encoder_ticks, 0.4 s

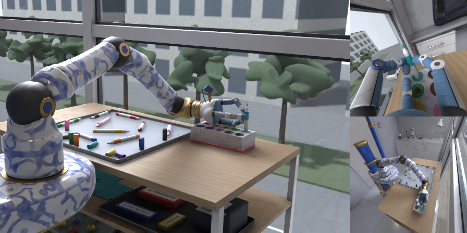R joints -18 68 -18 70 -83 74 -80, 702 -161 882, 30 -96 0, -57 -18 -80, 9, tips 0 -12 143, 15 9 146, -7 -2 143. Torso joints 427. Base. Camera -383 -937 1222, 68 69 -25, 71 -70 2
1840,2817,1840,2846,1105,2885,1135,9,0,-12,143,15,9,146,-7,-2,143,427,0,0,2048

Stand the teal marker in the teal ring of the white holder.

1819,2791,1844,2874,1114,2898,1136,18,0,-19,143,21,11,146,-15,4,144,427,0,0,2048
